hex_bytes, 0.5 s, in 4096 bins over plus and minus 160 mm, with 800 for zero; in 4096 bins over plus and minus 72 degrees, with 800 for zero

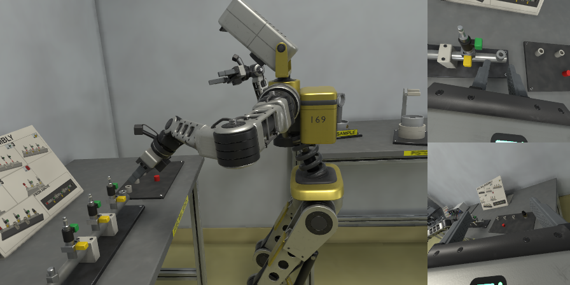R 1 124 1507, -91 7 -42, -37 34 86, 110. L -258 349 941, -70 69 20, 27 0 96, 32. Base. Camera 472, -2 27 96, 100 7 0

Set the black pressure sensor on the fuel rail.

8008008008008008000009A3DBE94A6D682D9179E8800800800
